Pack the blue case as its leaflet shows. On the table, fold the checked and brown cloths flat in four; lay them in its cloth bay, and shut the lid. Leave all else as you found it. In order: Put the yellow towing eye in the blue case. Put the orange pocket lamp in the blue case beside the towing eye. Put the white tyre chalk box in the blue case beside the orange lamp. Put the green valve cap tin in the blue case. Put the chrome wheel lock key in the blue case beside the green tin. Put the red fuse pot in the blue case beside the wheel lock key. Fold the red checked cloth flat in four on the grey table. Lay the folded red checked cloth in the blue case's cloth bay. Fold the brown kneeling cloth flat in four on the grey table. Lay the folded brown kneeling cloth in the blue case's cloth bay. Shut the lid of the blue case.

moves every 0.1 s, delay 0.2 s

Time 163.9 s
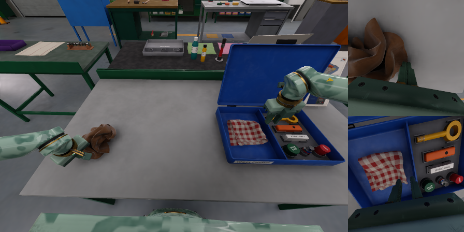C550 R610614333515599499599485497022e626538270 L395641308482597517446504416000e364545257 E502550

L499503500500501501500
hold
hold
L498499497500500500516
L496495494500500500527
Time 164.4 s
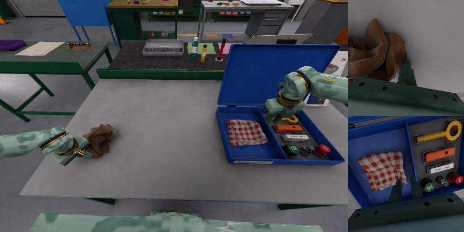C550 R610614333515599500599485497022e626538270 L396641309481597517445504416000e364545258 E502550

L496491493
L496487492500500500511
L495483489
L492479487500500500508
L492479487
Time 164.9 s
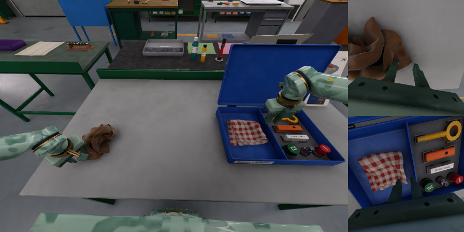C550 R610614333515599499599485497022e626537269 L393636305481597517445504416038e362543250 E502550

L493482489
L496490493
hold
hold
hold
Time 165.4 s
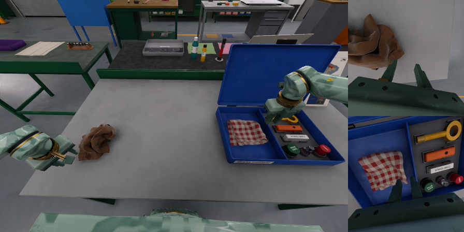C550 R610614333515599499599485497022e626538269 L391628300481597517445504416046e361542240 E502550

hold
L500504500498498496500
L501510500496496492496
L502515500494495488500
L503517501492495486500
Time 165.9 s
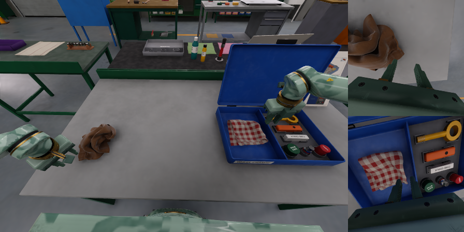C550 R610614333515599499599485497022e626538269 L391630301486598514448504415042e361542241 E502550

L505517508494495488500
L507515515496497492500
L506516513
L504515507500500499490
L502510503
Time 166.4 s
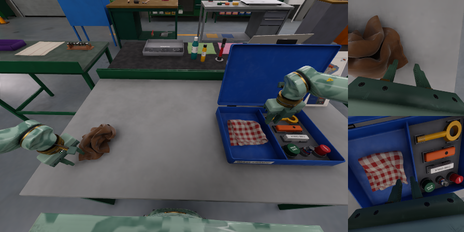C550 R610614333515599499599485497022e626537269 L393638305502600504454504411042e362543248 E502550

L502503502500500500490
L502502504500501500500
L502502506500501500490
L502502506501501500500
L502502504501501500494
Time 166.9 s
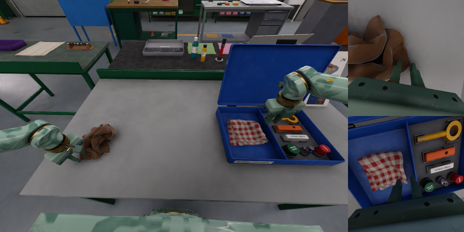C550 R610614333515599500599485497022e626538270 L394641307502600504453504412012e363544254 E502550

L503503505500501500494
L503503506500501500495
L502503505
L501503503500501500500
hold
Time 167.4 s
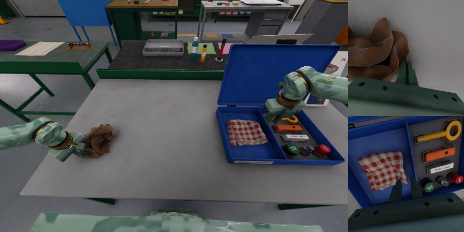C550 R610614333515599499599485497022e626538270 L396641310502600504452505412002e364544257 E502550

hold
hold
R494498501500497503504 L505492502e500495502
R488496501501493506511 L512481504
R483494501501489509500 L518469506500501500500
R480493500502487512506 L521463506
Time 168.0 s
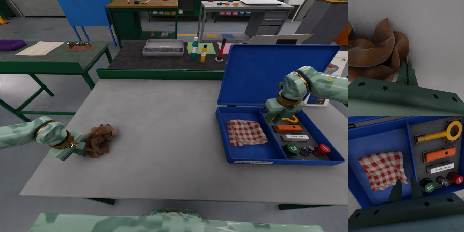C550 R609614333514599500599486498026e626538269 L397640310502600504451505413002e364544257 E502550

R477492501502486513500 L522459507
R477492501502486513507 L523460507
R476493501501486513500 L523461508
R477493500501485513506 L524462508
R478493500502485513500 L525461508500499500500
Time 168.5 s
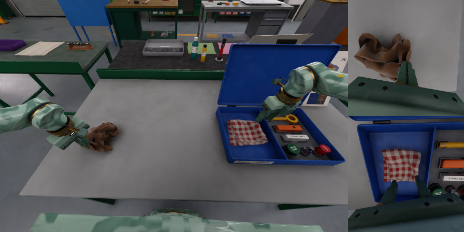C550 R597610334491600504597508523046e628538267 L409620314502600505451505413002e365539259 E502550

R478492501502486513503 L527461508500498499500
R478492500503487513500 L528460509500497499500e509484520
R476491501505487513500 L529460510501496499500e511482521
R475492501506487513500 L529460510501496499500e512481522
R475492501507487513500 L530461510501496499500
